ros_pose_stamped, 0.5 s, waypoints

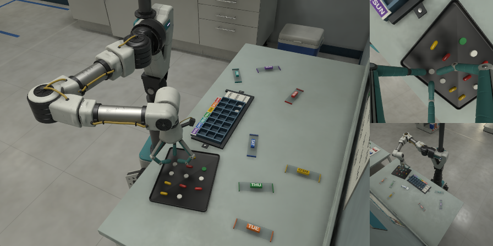R 259 -448 861, -1 0 -100, 29 -96 0, 28, tips 0 -20 168, 18 10 167, -17 10 167. Base. Camera 588 -1121 1744, -28 68 -68, 95 32 -7
pose: {position: {x: 0.2590, y: -0.4483, z: 0.8613}, orientation: {x: -0.989, y: -0.145, z: 0.004, w: 0.001}}
gripper: {position: 0.0276}
thumb: {thumb_x: 0.0000, thumb_y: -0.0204, thumb_z: 0.1676}
index: {index_x: 0.0176, index_y: 0.0099, index_z: 0.1674}
middle: {middle_x: -0.0174, middle_y: 0.0101, middle_z: 0.1673}
base: {forward: 0.0000, left: 0.0000, turn_left: 0.000}

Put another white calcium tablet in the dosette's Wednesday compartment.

pose: {position: {x: 0.2600, y: -0.4489, z: 0.8302}, orientation: {x: -0.989, y: -0.145, z: -0.002, w: 0.001}}
gripper: {position: 0.0281}
thumb: {thumb_x: 0.0000, thumb_y: -0.0202, thumb_z: 0.1676}
index: {index_x: 0.0176, index_y: 0.0098, index_z: 0.1673}
middle: {middle_x: -0.0175, middle_y: 0.0101, middle_z: 0.1673}
base: {forward: 0.0001, left: -0.0001, turn_left: 0.000}
